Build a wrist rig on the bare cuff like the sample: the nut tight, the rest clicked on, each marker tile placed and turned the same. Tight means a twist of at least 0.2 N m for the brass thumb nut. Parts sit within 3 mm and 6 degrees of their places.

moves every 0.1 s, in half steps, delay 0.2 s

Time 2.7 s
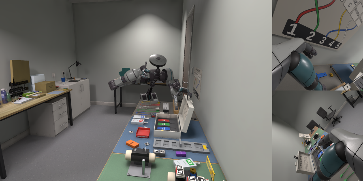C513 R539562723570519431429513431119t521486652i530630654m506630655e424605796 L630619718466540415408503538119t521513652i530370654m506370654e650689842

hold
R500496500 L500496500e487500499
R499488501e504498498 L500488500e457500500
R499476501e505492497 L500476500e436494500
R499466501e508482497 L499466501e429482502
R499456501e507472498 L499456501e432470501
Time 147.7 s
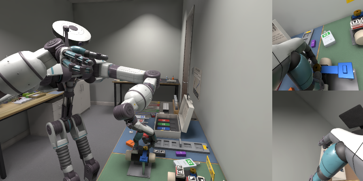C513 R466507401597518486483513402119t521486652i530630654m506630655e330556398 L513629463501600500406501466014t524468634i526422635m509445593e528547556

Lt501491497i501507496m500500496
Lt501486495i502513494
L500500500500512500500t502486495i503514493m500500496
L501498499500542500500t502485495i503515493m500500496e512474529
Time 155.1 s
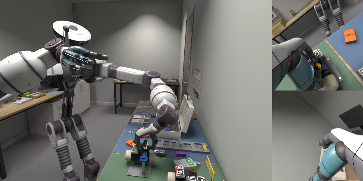C513 R466507401597518486483513402119t521486652i530630654m506630655e330555398 L512629460500600500595500467008t526463633i527424635m509446587e526547552

L499502504501568499500
L500504506501568499500t498485494m500500496
L503504508501570499500e484482467
L506504508501566499500e488478474
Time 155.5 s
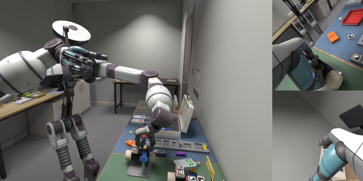C513 R466507401597518486483513402119t521486652i530630654m506630655e330556398 L511629460500600500569500428008t527463633i526424635m509446583e522546542

L509504508501542499500m500498498e493486486
L506504505
L506504502500504500500
hold
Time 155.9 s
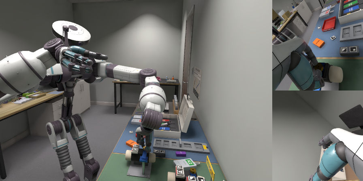C513 R466507401597518486483513402119t521486652i530630654m506630655e330556398 L511629461501600500539500408008t526463633i526424635m509445579e520542539

hold
Lt499489495i502512494
Lt500496498i501504498
Lt500501500i500499500
hold
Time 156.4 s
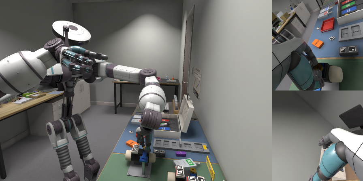C513 R466507401597518486483513402119t521486652i530630654m506630655e330556398 L511629461501600501539500408009t526463633i526424635m509444579e520542539

Lt500501500i500499500
Lt500501500
Lt501504500i500498500
Lt500506501i499494499m500501504
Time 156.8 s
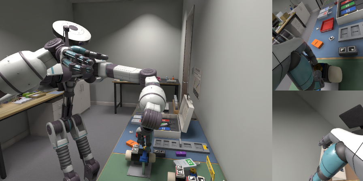C513 R466507401597518486483513402119t521486652i530630654m506630655e330556398 L512629461501600500538500408011t525464633i526422635m509444579e520543539

Lt499506501i499493500m500502508
Lt499501500i500496500m500502509
Lt499498500i500499500m500500508
Lt499497500i500501500m500500506
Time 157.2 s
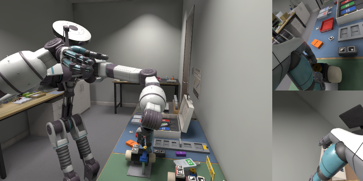C513 R466507401597518486483513402119t521486652i530630654m506630655e330556398 L512629462501600500539500408019t525470633i525415635m509446586e520543539

L500500500500498500500
L501500501500486500500m500500502
L503502500500472500500
L503502500500464500500
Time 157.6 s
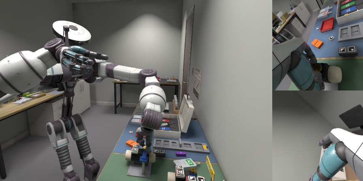C513 R466507401597518486483513402119t521486652i530630654m506630655e330556398 L512629461501600500542500409016t524468633i525416635m509446592e520543539

L501500499500464500500e507506514
L500500500500464500500
L501500499500464500500t500499500i500502500
L501502499499462501500t500496500i501505500
